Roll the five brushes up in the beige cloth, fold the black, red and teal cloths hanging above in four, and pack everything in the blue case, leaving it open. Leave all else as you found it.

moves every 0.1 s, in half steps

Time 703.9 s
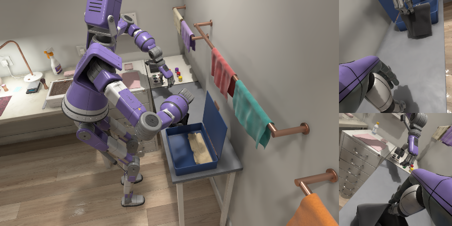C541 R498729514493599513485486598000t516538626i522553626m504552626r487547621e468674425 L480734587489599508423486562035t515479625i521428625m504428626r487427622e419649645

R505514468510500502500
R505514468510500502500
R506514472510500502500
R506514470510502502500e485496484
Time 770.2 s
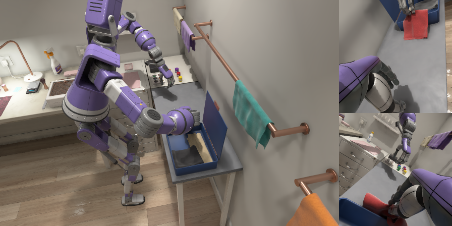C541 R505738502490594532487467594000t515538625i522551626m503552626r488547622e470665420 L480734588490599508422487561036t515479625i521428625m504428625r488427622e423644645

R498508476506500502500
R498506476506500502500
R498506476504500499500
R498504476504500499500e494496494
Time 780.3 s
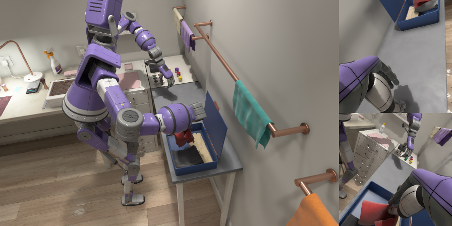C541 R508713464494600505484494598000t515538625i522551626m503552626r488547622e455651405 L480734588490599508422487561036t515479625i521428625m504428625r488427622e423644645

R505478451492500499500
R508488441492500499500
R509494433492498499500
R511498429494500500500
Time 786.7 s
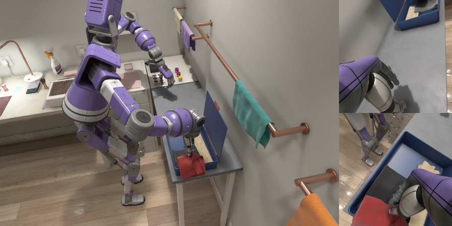C541 R510741444500585447481552583000t515538625i522551626m503552626r488547622e463659412 L480734588490599508422487561036t515479625i521428625m504428625r488427622e423644645

hold
R499500502
hold
R500500500498500499500
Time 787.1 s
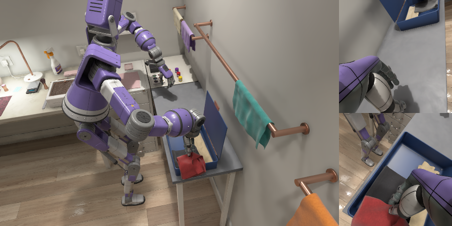C541 R510742444500585447481552583000t515538625i522551626m503552626r488547622e463659412 L480734588490599508422487561036t515479625i521428625m504428625r488427622e423644645

R500500500
hold
hold
hold
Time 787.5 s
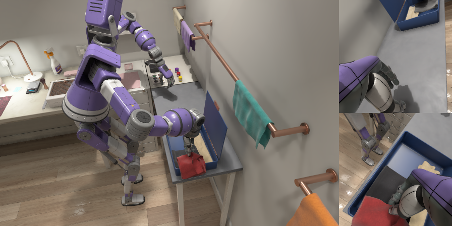C541 R510742444500584446481553583000t515538625i522551626m503552626r488547622e463659412 L480734588490599508422487561036t515479625i521428625m504428625r488427622e423644645

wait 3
Lt500499500
R499496502502500501500 Lt500505500i500495500m500495500r500495500
R499492502506500500500 Lt500506500i500494500m500494500r500494500
R501482504511500500500
R500476506515500499500
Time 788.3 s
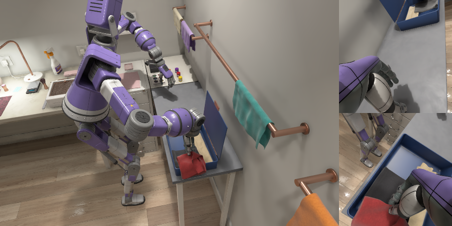C541 R510740445500586449481550585000t515538625i522551626m503552626r488547622e462658411 L480734588490599508422487561047t515484625i521422626m504422625r488422622e423644645

R498470510519502500500
R498466510522502499500
R500462511522502499500
R500458513522502499500
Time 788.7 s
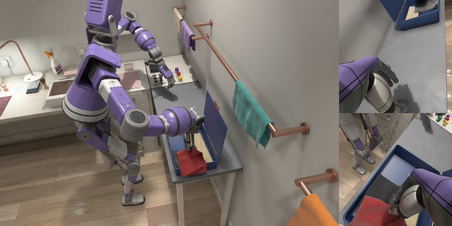C541 R510733447500593462482537591000t515538625i522551626m503552626r488547622e459655408 L480734588490599508422487561048t515485625i521422625m504422625r488421622e423644645

R500456513521502501500
R499452515520502503500
R501448515518500502500
R500448517516500504500
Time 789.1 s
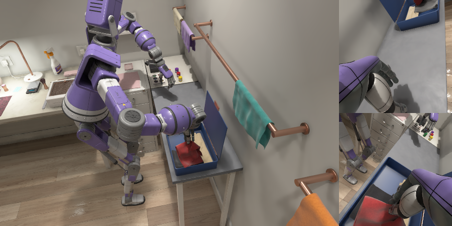C541 R509724451499597475483524596000t515538625i522552626m503552626r488547622e456652406 L480734588490599508422487561048t515485625i521422625m504422625r488421622e423644645

R500446517516502504500
R500448519516504504500
R500450523516506502500
R498456529515510501500
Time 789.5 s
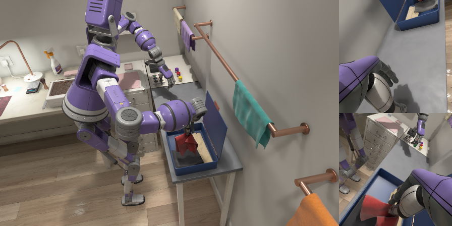C541 R509713455497599486485513598000t515538625i522552626m503552626r488547622e455650405 L480734588490599508422487561048t515485625i521422625m504422625r488421622e423644645

R497464537511518500500
R496472545506524500500
R494478553505528498500e495486496
R494482557503532497500
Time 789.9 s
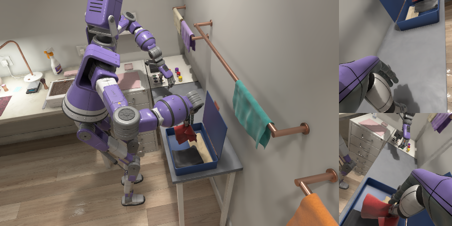C541 R509707465496600492500508600000t515538625i522552626m503552626r488547622e453648404 L480734588490599508422487561048t515485625i521422625m504422625r488421622e423644645

R494482559503534497500 L503498499497500501500
R493484561505536498500 L505496498494498504500
R494482559506534496500 L511492493487496506500
R493482561504534495500 L517488489480494508500
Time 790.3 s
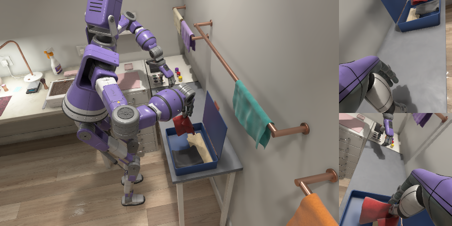C541 R507703477497600496524505597000t515538625i522552626m503552626r488547622e453647404 L481733587487599504422487561048t515485625i521422625m504422625r488421622e424643645

R493482561503534497500 L522484487476492508500e507500498
R493484561505536498500 L525480484473490509500e507504498
R492484559505536498500 L525480484471490511500
R492484557503534497500 L528480482469490510500
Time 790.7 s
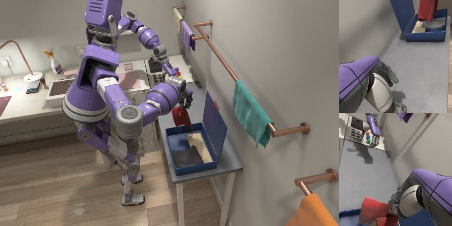C541 R506700488499600498544502590000t515538625i522551626m503552626r488547622e457648406 L485730584482598488419492558048t515485625i521422625m504422625r488421622e425644644

R494486557501534498500 L528482482469490510500
R495490556501534498500 L528482482469488510500
R493490555503536499500 L528480480470488513500
R492492552502536501500e547520540 L530480475470488513500
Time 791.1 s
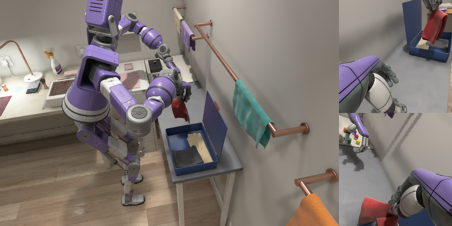C541 R505697501500600500567500574000t515538625i522551626m503552626r488547622e465653411 L491725579475590463415498552048t515485625i521422625m504422625r488421622e428647643

R494494553500536500500e553520549 L534482470473488511500
R494494551500536500500 L537484469475488510500
R494494551500534500500 L539484467475488510500
R494494551500534500500 L538484465475488510500
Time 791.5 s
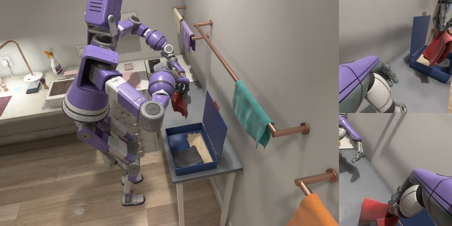C541 R504696510500600500582500557000t515538625i522551626m503552626r488547622e475657423 L497722572473580447411500546048t515485625i521422625m504422625r488421622e433651641

R494492551500534500500 L538484465477488511500
R494494551500534500500 L540484466478488509500
R494494545498530499500 L537486469480490508500
R495494538498526499500 L528488474483492507500e514530486
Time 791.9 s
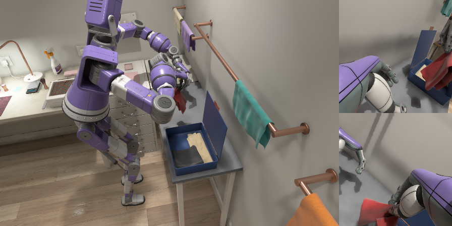C541 R503695521500600500594500535000t514538625i522551626m503552626r488547622e485662438 L506718564472567431408501538048t515485625i521422625m504422625r488421622e438656637

R496496528500520500500 L520490480487494506500e506528489
R498498518500512500500 L513496488492496504500e500520494
hold
hold
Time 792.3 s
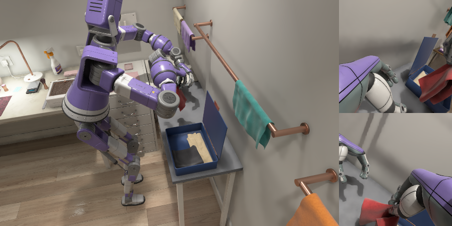C541 R502694526500600500597500525000t514538625i522551626m503552626r488547622e488663446 L509716561472562426407500535048t515485625i521422625m504422625r488421622e439660636

L500500500500498500500
hold
hold
hold
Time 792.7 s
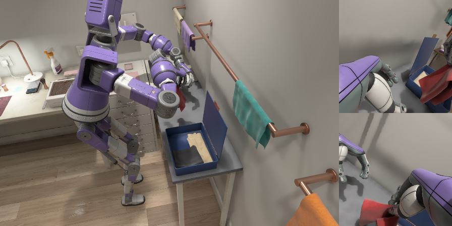C541 R502694526500600500597500525000t514538625i522551626m503552626r488547622e488663446 L509716561473562426406500535048t515485625i521422625m504422625r488421622e439660636

hold
hold
hold
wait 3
L498500495t500497500i500501500r500504500
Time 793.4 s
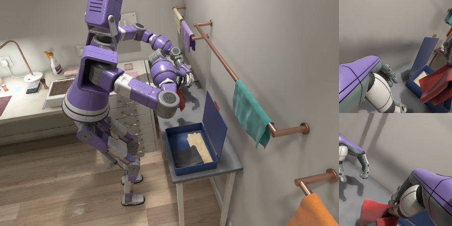C541 R502694526500600500597500525000t514538625i522551626m503552626r488547622e488663446 L509716561473562426406500535048t515485625i521422625m504422625r488421622e439660636

L495500490499496502500t500492499i500503499m500502499
L492502482497492501500t500497500i500502500m500502500r500502500
L489502477497488501500t500498500m500501500r500501500
L484504469496486501500t500495499i500503500m500502500
